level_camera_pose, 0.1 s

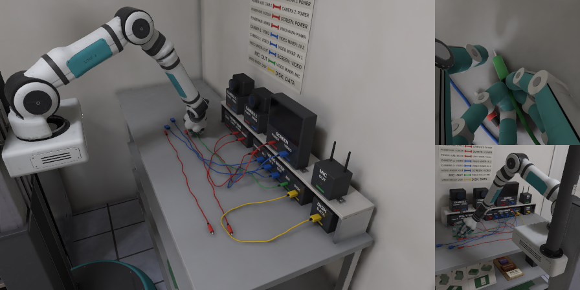R -110 735 1312, -11 75 65, 12 66 -74, 28, tips 0 -44 147, 9 -2 146, 6 9 148, -6 10 148, -8 -2 146. Base. Camera 755, 0 53 85, 100 0 0
R473684578489575565512566426028t500500500i500500500m500500500r500500500l500500500 B500500500

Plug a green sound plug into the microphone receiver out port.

R473682578490575566511566426014t500501500i483504489m497494497r501497499l515505490
